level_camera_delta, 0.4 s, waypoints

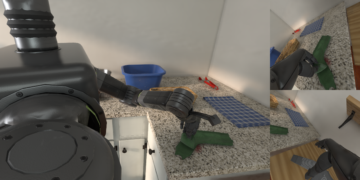R 423 279 200, 14 98 11, 76 -18 62, 96, tips 15 -12 123, 21 106 124, 4 106 125, -13 107 122, -28 104 102. L 231 405 449, 2 100 2, -70 3 -71, 0, tips 15 -43 122, 21 -57 125, 4 -56 125, -12 -52 122, -27 -54 109. Base. Camera 471, 0 41 91, 100 -1 0

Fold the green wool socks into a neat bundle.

R500500500t500500500 L483533484504493497501t501494498i500506498m500501499r500499500l500499500 B500500500
